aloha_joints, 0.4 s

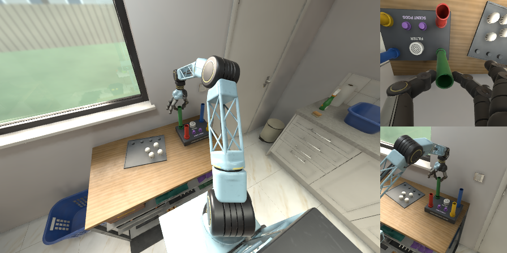R joints 26 46 26 73 -17 64 -88, 853 -139 306, 1 7 -100, 4 100 7, 28, tips 0 -26 175, 30 94 176, 0 26 177, -30 99 175. Torso joints 583. Base. Camera 14 168 939, 65 -31 -69, -43 -90 0
[0.461, 0.806, 0.461, 1.283, -0.290, 1.123, -1.535, 0.18, 0.000, -0.026, 0.175, 0.030, 0.094, 0.176, 0.000, 0.026, 0.177, -0.030, 0.099, 0.175, 0.583, 0.000, 0.000, 0.000]

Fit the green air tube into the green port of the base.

[0.460, 0.812, 0.459, 1.287, -0.292, 1.113, -1.534, 0.09, 0.000, 0.007, 0.160, 0.030, 0.094, 0.176, 0.000, -0.024, 0.150, -0.030, 0.099, 0.175, 0.583, 0.000, 0.000, 0.000]
